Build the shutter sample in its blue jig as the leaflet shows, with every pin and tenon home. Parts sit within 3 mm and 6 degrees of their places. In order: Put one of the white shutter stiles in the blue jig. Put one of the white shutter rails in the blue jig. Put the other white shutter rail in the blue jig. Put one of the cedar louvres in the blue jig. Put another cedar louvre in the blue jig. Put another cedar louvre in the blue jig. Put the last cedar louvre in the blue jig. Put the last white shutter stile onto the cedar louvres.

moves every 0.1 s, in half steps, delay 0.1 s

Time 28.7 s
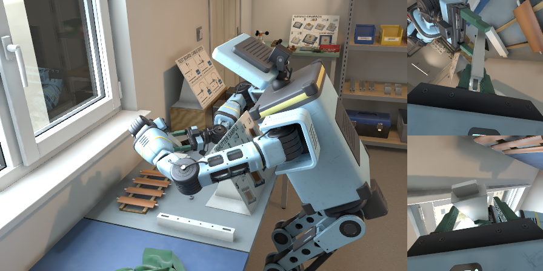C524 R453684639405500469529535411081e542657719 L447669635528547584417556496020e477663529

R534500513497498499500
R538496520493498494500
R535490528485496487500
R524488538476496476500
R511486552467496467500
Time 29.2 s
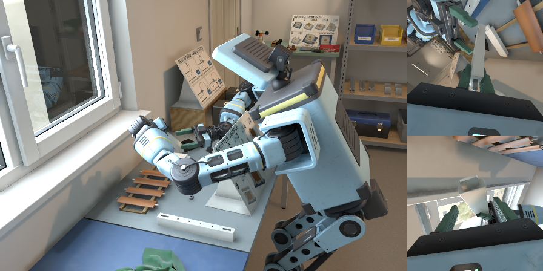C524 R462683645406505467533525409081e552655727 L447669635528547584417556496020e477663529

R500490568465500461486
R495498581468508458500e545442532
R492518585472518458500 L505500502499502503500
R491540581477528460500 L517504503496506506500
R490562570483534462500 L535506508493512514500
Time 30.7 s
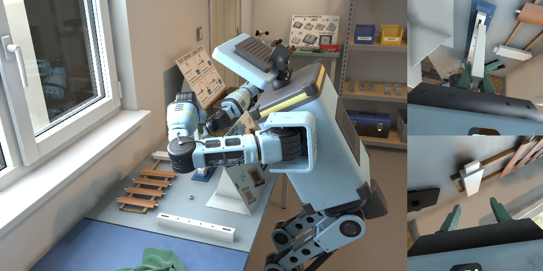C524 R463706681413549492492471405067e562647734 L487674643517586549405500532020e473649542

R502500499 L504504500
hold
R500500500
hold
L500500500
L500502500
L502506499
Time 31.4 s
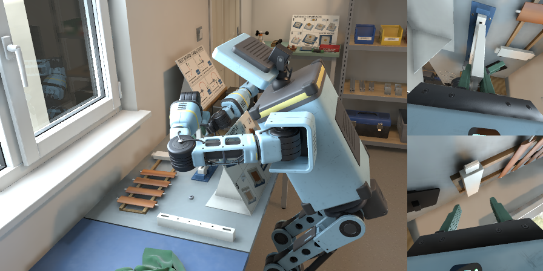C524 R463706681413550492492471405067e562647734 L488675643516586548406499534020e473649542

L502508499
L502510499500498500500
L502510499
L502510499499500498500
L502510499
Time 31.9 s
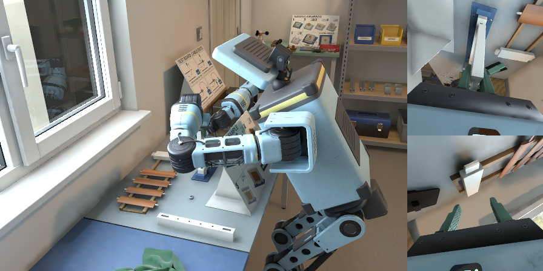C524 R463706681413549492492471405067e562647734 L488678643517586548406500533020e473650542

L502510499
L502510499
L502510499
L500510500
L500510500
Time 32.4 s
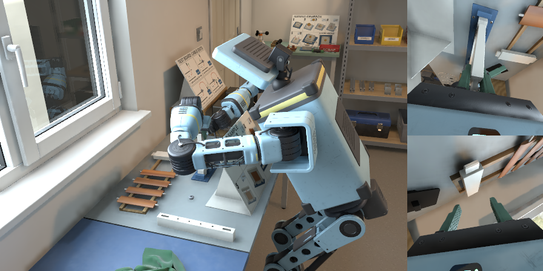C524 R463706681413550492492471405067e562647734 L489681643517586548406500533020e474652542

L500512500
L500510500
L500510500
L500508500
L500506500
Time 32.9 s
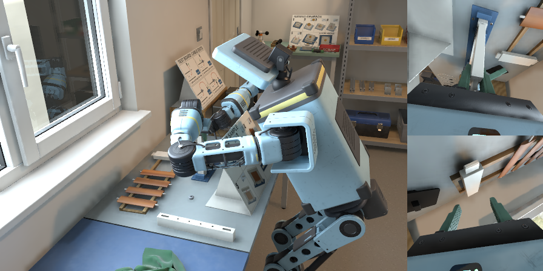C524 R463706681413550492492471405067e562647734 L489684643517586548406500533020e474654541

L500506500
hold
hold
L500504500500500500515
L500500500
hold
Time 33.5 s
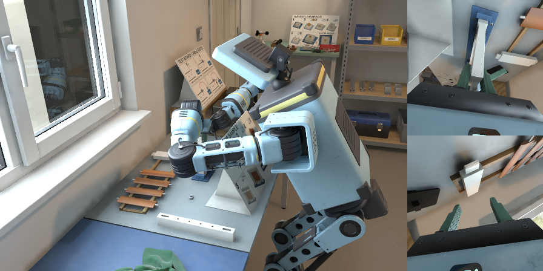C524 R463706681413550492492471405067e562647734 L489684643517586548406500533035e474654541

R500500500 L500496500
R499506498504502500500 L498492496
R499516494510506498500 L496482491
R497530484521510497500e455506474 L494468481e497476484
R495540478527514496500 L492452473
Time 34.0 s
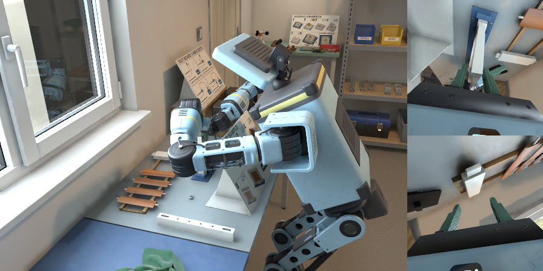C524 R463709679414551500487479403067e556648731 L488680641517586548406500533035e473651539

R495542478528518498500 L487436462499502503500
R495538480528518498500 L486422454497506508500
R496526486522512499500 L482418442492512517500
R497514493513508500500 L478424433488520527500
L470442426484528538500
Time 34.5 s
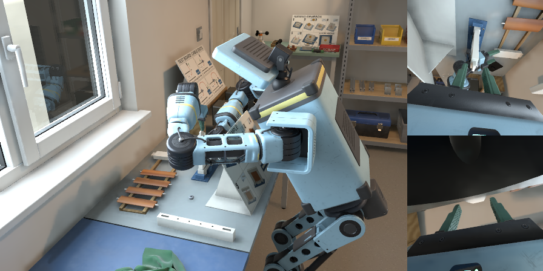C524 R462718675416549522475500403067e543654721 L483660627509590542410489542035e473639531

L462466421481532546529e510450458
R500500500 L450496419480534549500
L444520420479534549500
L438544423480534547500
L437560430481532546500
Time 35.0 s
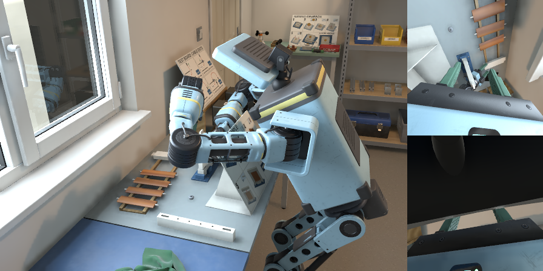C524 R462718674416549522474500403067e543654720 L469661605477593528439464571064e477634516

L436568437483530545500
L438572440484530542500
L439578444484532542500
L444578449485532544500e536534435
L447580452485532549500
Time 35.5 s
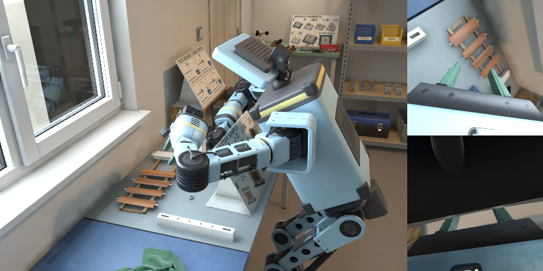C524 R462718674416549522474500403067e543654720 L452681589448581527481458589064e484644498

L451578456484534551500
L463574462484534551500
L475570470484534551500
L490562478485530544500
L500550485490524535500
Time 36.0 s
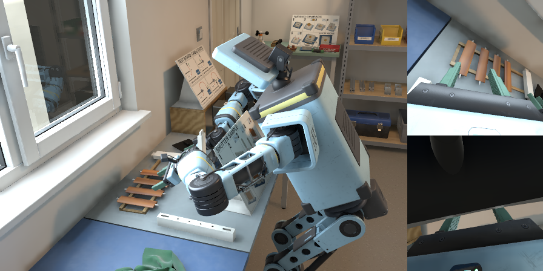C524 R462718674416549522474500403067e543654720 L443700580425555537526474593064e495655485

L507536490494516525500
L508524494497508512500
L504512500498504505500
hold
L500500500
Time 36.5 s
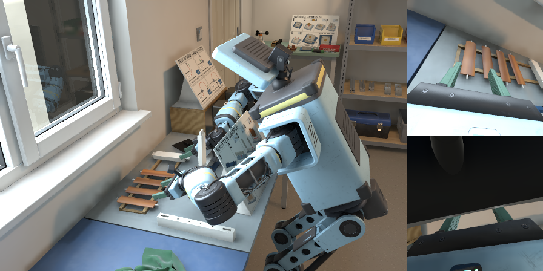C524 R462718674416549522474500403067e543654720 L444706579422547541537481591064e498658483

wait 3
R494504501
R486508504
R477514506
R466520507
R462522508
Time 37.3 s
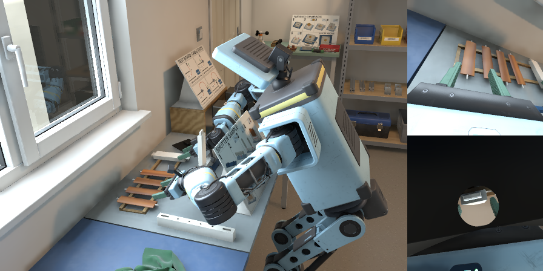C524 R457720675416549522474500403067e541656718 L444706579422547541537481591064e498658483

R465520509500502500500
R472514506
R482510504
hold
hold
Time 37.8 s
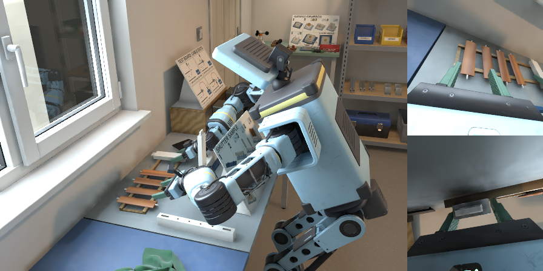C524 R450724677416549523473500404067e539658715 L444706579422547541537481591064e498658483

R500500500500500500472
hold
R500500500
hold
hold
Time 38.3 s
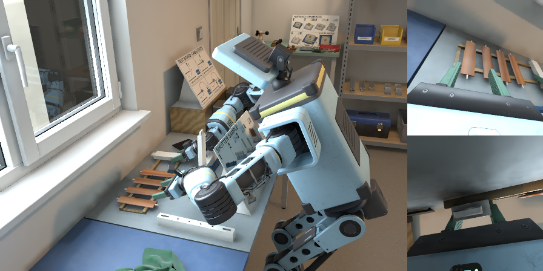C524 R450724677416549523473500404050e539658715 L444706579422547541537481591064e498658483

hold
R503490503e499488503
R505478506496504502500
R507464515488512503500
R513454523478522505500
R519450531469532510500
R522452534461540511500
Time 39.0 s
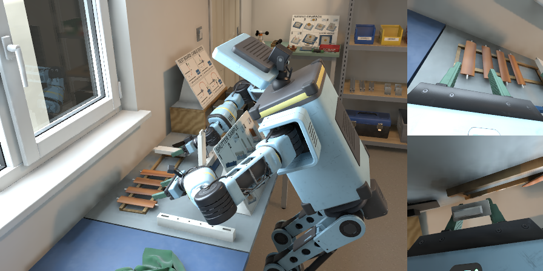C524 R452716681418550527462487408050e543655720 L444706579422547541537481591064e498658483

R523458536457544513500
R527462534456546514500
R529466531455548512500e521500517
R530468528455548512500
R530470522457546513500
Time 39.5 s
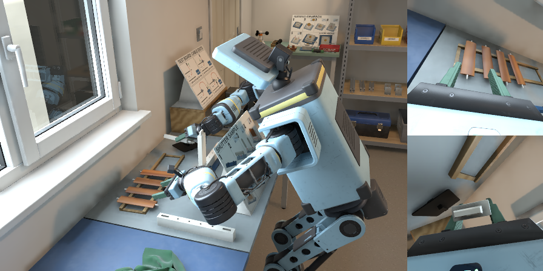C524 R460705691426555540433449446050e550655726 L444706579422547541537481591064e498658483

R533474520456546514500
R535476515456546514500
R536476512457548511500
R539478509457548511500e516502510
R542478505456546514500
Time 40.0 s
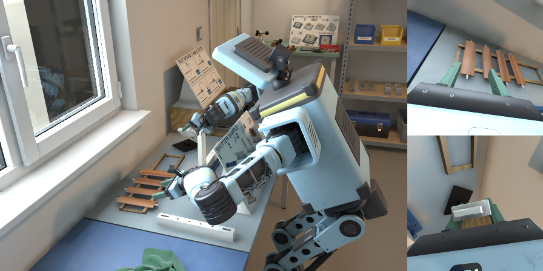C524 R470698695438565545430429506050e555658729 L444706579422547541537481591064e498658483

R543478502456546514500
R545480502457548511500
R547478501457548511500
R548478500456546514500
R551478501456546514500
